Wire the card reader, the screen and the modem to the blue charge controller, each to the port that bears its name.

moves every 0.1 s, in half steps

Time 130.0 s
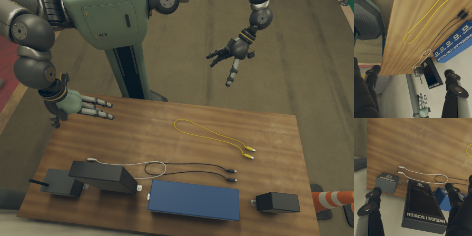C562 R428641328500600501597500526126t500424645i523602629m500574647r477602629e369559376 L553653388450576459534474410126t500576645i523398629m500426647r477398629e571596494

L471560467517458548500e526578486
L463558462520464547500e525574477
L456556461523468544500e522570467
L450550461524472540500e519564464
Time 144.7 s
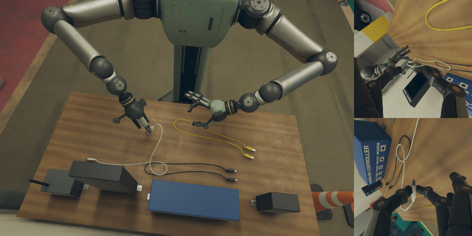C562 R481691344549576457457564564002t500491643i523579645m500510645r477579645e391622425 L525682353413549499536562430044t500532645i523397629m500471646r477397629e653641394

R601484544479484472500 L440504501
R579488534484486478500 L454502501
R552492523490490486500 L472502501
R522496512 L490500502
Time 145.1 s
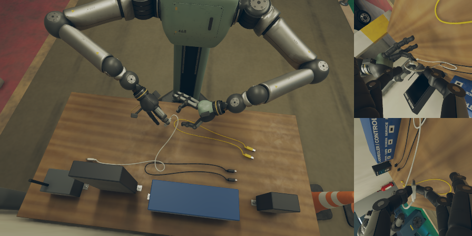C562 R498688352564562454463577551002t500491643i523579645m500510645r477579645e390627426 L514683352413549499536562430044t500532645i523397629m500471646r477397629e645644387

hold
R502500502500500498500 L502498502
hold
R500500502t500531480i500499500m500452459r500499500
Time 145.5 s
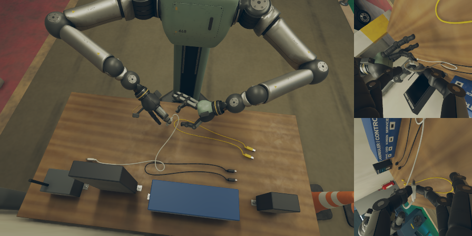C562 R499688352565560454463578551002t500491643i523579645m500510645r477579645e390628426 L514683352413549499536562430044t500532645i523397629m500471646r477397629e645645387

hold
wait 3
R502498500 L502498502
R502500498 L504498502
hold
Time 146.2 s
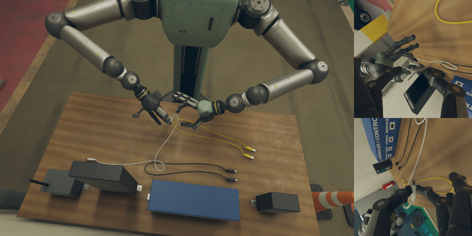C562 R499688352565561454463578551002t500491643i523578645m500510645r477578645e391628425 L514683352413549499536562430044t500532645i523397629m500471646r477397629e645644387

hold
hold
L490500490496518494500
L478500480492532488500
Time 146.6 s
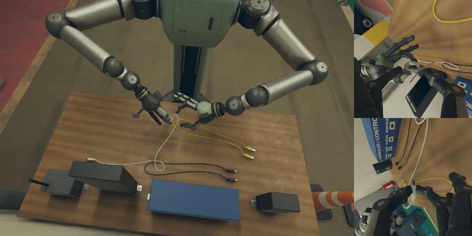C562 R499688352565561454463578551002t500491643i523578645m500510645r477578645e391628425 L513683351414552505531559425044t500532645i523397629m500471646r477397629e643644385

L472500481486528490500
L474504489482518498500
L478508498484510502500
L482512504488506500500
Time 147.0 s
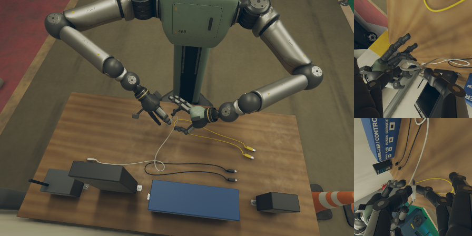C562 R499688351565561455463578551002t500491643i523578645m500510645r477578645e391628425 L507685349417554510522550416044t500532645i523397629m500471646r477397629e635642378

L482514504
L482514504500500500500
L488512504506496500500
L496508506512490500500
